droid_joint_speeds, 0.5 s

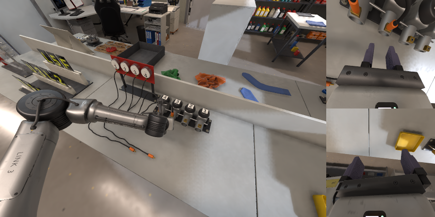R joints 10 111 4 108 115 -97 19, 360 -507 1139, 0 0 -100, 0 -100 0, 94. L joints 95 26 -108 114 49 -64 99, 528 23 912, 57 -20 -80, -11 -98 17, 32. Torso joints 264. Head 7 52. Camera 234 9 1406, 61 7 -79, 12 -99 0

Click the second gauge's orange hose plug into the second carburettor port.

[-0.01, 0.02, 0.02, -0.02, 0.02, -0.01, -0.01, 0.00, -0.07, 0.28, 0.23, 0.23, 0.76, -0.04, 0.46, 0.66, -0.012, 0.00, 0.00]
